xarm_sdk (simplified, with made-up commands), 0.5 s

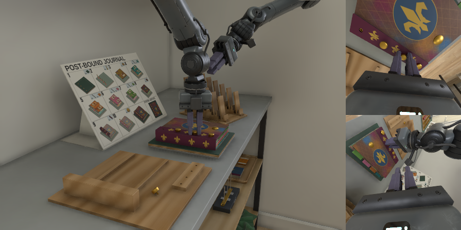R 337 -145 1061, 30 79 -54, 16 52 84, 13. L 336 12 891, 0 0 -100, -91 -42 0, 16. Base. Camera 23 872 1220, 39 -87 -29, -91 -41 -1
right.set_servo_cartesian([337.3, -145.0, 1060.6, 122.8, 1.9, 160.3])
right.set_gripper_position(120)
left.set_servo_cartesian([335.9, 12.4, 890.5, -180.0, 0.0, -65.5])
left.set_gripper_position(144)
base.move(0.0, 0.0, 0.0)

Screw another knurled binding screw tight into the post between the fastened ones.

right.set_servo_cartesian([337.2, -145.3, 1061.0, 122.8, 1.9, 160.4])
left.set_servo_cartesian([335.9, 12.1, 890.7, -179.8, 0.0, -127.6])
left.set_gripper_position(4)
base.move(-0.1, -0.1, 0.0)
